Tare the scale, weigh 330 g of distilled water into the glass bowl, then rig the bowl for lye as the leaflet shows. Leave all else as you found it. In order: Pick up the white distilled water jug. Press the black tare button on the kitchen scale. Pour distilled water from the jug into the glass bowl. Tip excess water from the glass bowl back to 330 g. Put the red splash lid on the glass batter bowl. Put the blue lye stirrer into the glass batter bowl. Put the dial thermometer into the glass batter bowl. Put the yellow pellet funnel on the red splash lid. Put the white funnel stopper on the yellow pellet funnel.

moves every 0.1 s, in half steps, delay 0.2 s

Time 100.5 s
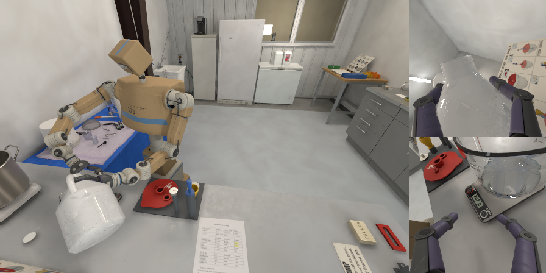C533 R347680413564572472437527427075t500454646i500545647e296610486 L372627355438461432456589489061t500531647i500453643e448654452

hold
hold
hold
hold
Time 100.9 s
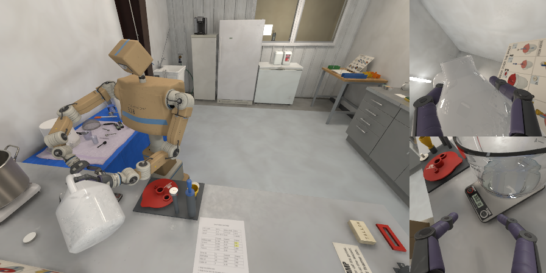C533 R347680413564572472437527427075t500454646i500545647e296610486 L372627355438461432456589489061t500531647i500453643e448654452

hold
hold
hold
hold
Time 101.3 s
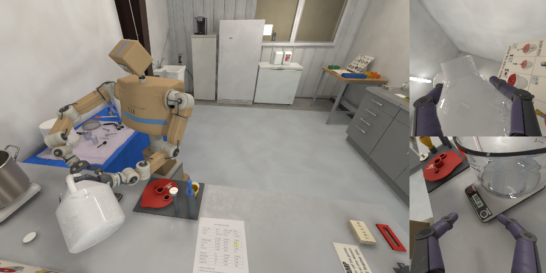C533 R347680413564572472437527427075t500454646i500545647e296610486 L372627355438461432456589489061t500531647i500453643e448654452

hold
hold
hold
hold
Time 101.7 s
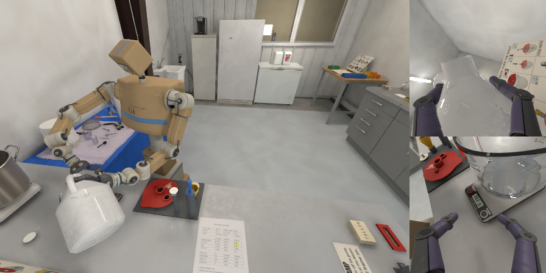C533 R347680413564572472437527427075t500454646i500545647e296610486 L372627355438461432455589489061t500530647i500453643e448653452

hold
hold
hold
hold
